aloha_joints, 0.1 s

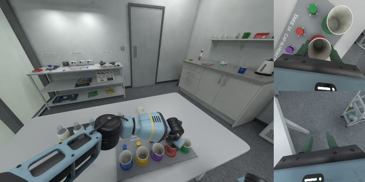R joints 62 66 -73 117 -149 95 125, 399 -440 58, 19 -54 -82, -94 -35 1, 44. L joints 95 -6 -97 58 -108 64 28, 548 -109 74, 20 -16 -97, -65 -76 -1, 62. Torso joints 456. Base. Camera 171 23 648, 84 22 -49, 25 -97 0
[1.650, -0.111, -1.698, 1.007, -1.889, 1.121, 0.496, 0.56, 1.074, 1.147, -1.269, 2.042, -2.602, 1.649, 2.180, 0.40, 0.456, 0.000, 0.000, 0.000]

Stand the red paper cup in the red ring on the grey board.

[1.624, -0.123, -1.709, 0.972, -1.900, 1.096, 0.482, 0.56, 1.074, 1.147, -1.269, 2.042, -2.603, 1.649, 2.180, 0.40, 0.456, 0.000, 0.000, 0.000]
